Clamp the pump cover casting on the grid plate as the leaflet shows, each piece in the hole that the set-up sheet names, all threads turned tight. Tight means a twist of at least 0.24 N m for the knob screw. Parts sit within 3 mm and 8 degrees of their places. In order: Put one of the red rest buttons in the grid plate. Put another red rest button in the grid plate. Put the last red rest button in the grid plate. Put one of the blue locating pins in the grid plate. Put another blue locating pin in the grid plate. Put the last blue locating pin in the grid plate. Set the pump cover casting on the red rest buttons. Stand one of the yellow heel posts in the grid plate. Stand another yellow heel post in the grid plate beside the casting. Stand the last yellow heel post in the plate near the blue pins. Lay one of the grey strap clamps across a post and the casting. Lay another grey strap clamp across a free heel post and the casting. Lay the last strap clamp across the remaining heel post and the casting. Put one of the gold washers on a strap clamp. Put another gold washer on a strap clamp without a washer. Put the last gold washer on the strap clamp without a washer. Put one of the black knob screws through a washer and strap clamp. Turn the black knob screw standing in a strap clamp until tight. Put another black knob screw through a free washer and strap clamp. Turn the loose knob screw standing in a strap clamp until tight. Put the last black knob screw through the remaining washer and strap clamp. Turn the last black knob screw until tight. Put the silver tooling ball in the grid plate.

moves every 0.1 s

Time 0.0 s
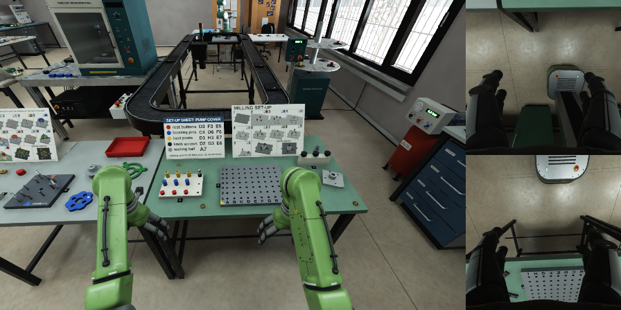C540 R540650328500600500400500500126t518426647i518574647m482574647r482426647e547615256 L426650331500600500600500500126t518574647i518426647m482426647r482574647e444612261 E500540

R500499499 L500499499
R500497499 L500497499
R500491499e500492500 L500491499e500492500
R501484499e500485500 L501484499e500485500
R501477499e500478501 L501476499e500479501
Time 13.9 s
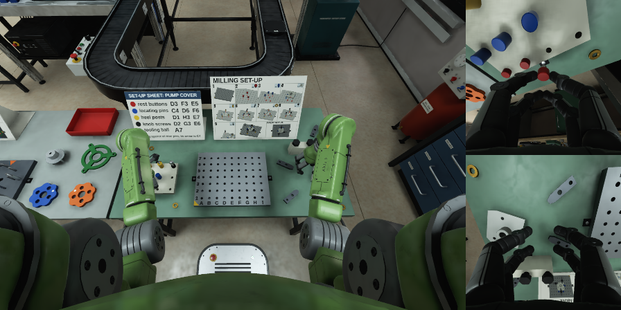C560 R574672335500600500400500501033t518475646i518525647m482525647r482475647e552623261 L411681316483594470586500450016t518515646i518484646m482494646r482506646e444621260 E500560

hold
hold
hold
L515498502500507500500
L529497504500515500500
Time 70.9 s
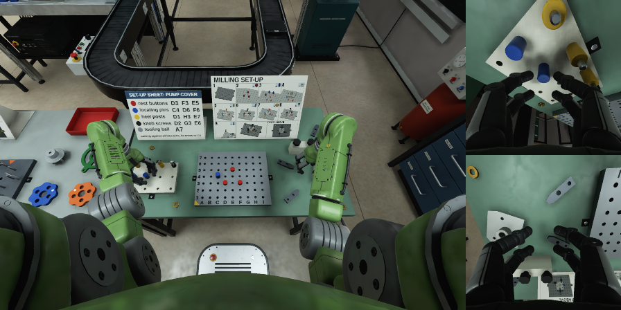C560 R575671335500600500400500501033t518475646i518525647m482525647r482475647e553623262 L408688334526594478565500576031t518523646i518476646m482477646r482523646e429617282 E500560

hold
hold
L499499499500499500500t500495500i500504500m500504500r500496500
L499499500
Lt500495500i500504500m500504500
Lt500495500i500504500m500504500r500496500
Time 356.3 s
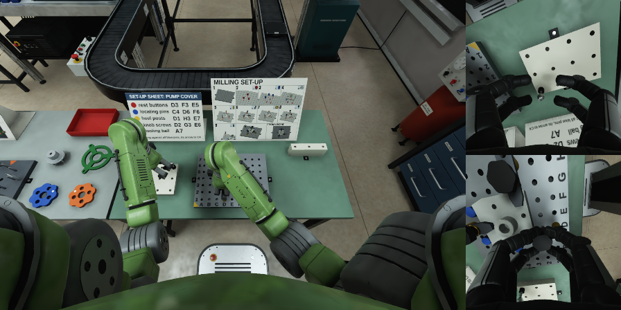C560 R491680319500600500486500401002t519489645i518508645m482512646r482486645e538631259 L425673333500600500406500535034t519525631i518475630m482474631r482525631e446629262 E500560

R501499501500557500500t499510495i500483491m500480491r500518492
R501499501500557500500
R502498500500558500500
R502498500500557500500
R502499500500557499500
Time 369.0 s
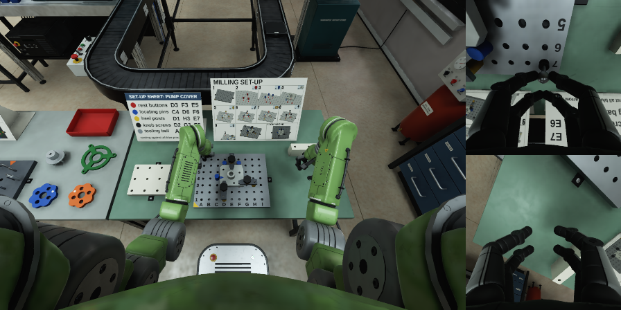C560 R575672333500600500440500580034t519475646i518525646m482525646r482475647e553631262 L467686363500594534400500500014t519515646i518485646m482495645r482505646e453638266 E500560

hold
hold
Lt500490496i500514495m500513494r500487494
L499500499500499500500t500496499i500505499m500505498r500495498
Lt500501500i500499500m500499500r500501500
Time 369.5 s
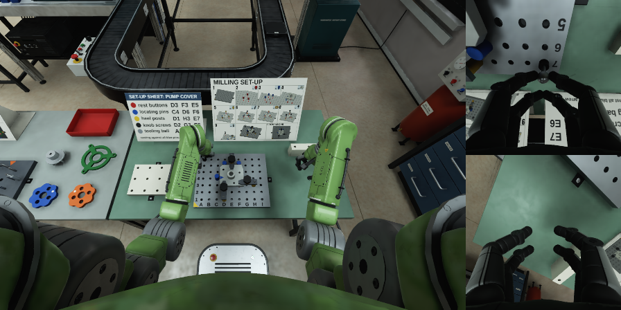C560 R575672333500600500440500580034t519475646i518525646m482525646r482475647e553631262 L467686363500594534400500499015t519515646i518484647m482494646r482506646e453638266 E500560

Lt500501500i500499500m500499500r500501500
Lt500502500i500498500m500498500r500502500
Lt500502500i500498500m500498500r500502500
L500499499t500506500i500495500m500493500r500507500
Lt500510500i500491500m500484500r500516500
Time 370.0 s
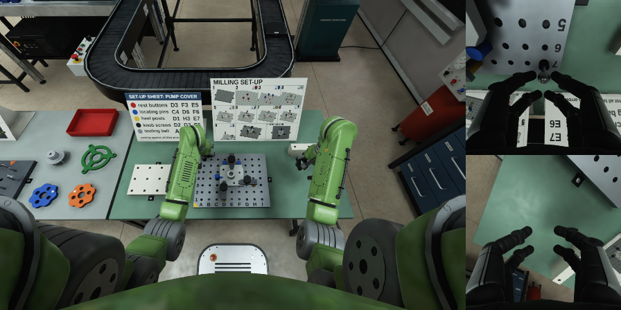C560 R575672333500600500440500580034t519475646i518525646m482525646r482475647e553631262 L467686363500594534400500499022t519519647i518481647m482491646r482509646e453638266 E500560

L500498499t500508500i500493500r500515500
L500496499500501500500t500503500i500497500r500512500
L500486499m500495500
L498475498
L488465491498500500500
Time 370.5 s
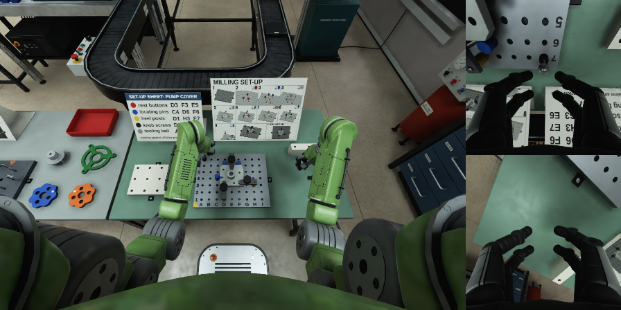C560 R575672333500600500440500580034t519475646i518525646m482525646r482475647e553631262 L466679362500594534400500500034t519525647i518475647m482476646r482525646e453637267 E500560

L476463483494500500500
L464475475491500500500
L455492468489500500500
L450502465488500500500
L450504465487500501500
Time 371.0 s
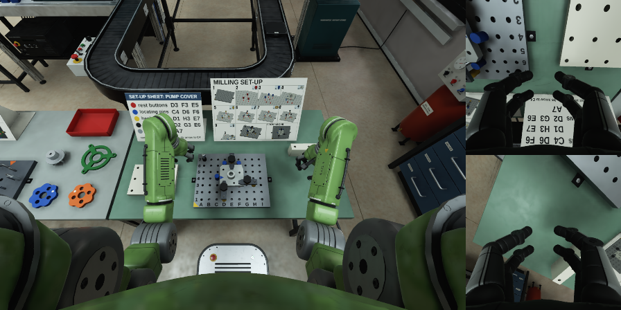C560 R575672333500600500440500580034t519475646i518525646m482525646r482475647e554631262 L445671347501598518400501500034t519525647i518475647m482476646r482525646e449634264 E500560

L451504466487500501500
L453503467488499501500
L462503472490499501500
L473502480492500500500
L485501489
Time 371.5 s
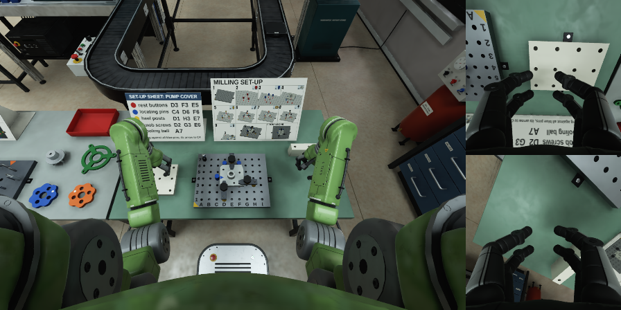C560 R575672333500600500440500580034t519475646i518525646m482525646r482475647e554631262 L426672334501600501400501500034t519525647i518475647m482476646r482525646e446631261 E500560

L494500495498500501500
L499500498
hold
hold
hold
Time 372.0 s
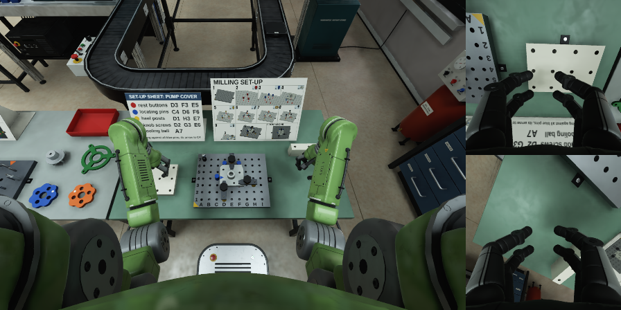C560 R575672333500600500440500580034t519475646i518525646m482525646r482475647e553631262 L425673333500600500400500500034t519525647i518475647m482476646r482525646e445630261 E500560

L500500499
hold
hold
hold
hold
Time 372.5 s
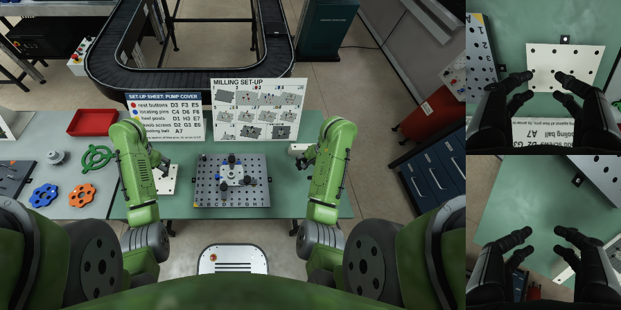C560 R575672333500600500440500580034t519475646i518525646m482525646r482475647e554631262 L425673333500600500400500500034t519525647i518475647m482476646r482525646e445631262 E500560

done
